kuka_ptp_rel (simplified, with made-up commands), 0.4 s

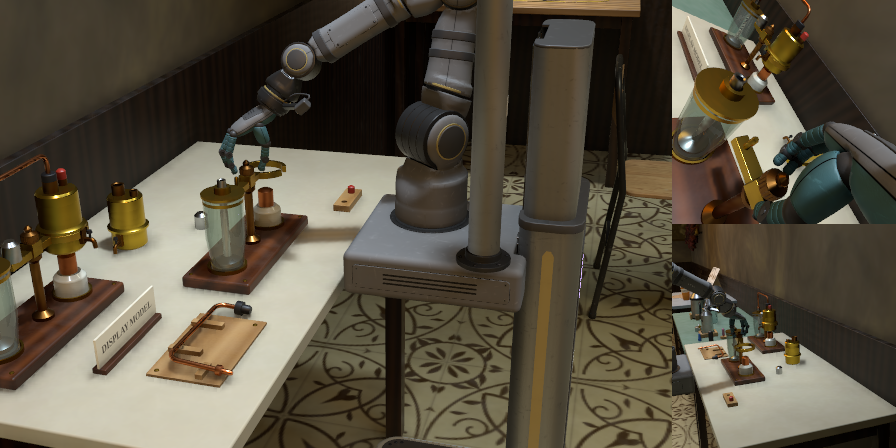R joints -50 -23 -47 138 4 23 -29, 393 58 175, 1 4 -100, 89 46 3, 38, tips 13 14 104, 20 64 106, 5 65 105. Torso joints 520. Base. Camera -230 1491 733, 28 -87 -40, -96 -29 -3

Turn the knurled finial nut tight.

PTP_REL {A1 -30.43, A2 -10.34, A3 -28.84, A4 -14.13, A5 -3.38, A6 20.87, A7 -30.20}
GRIP(37.7)
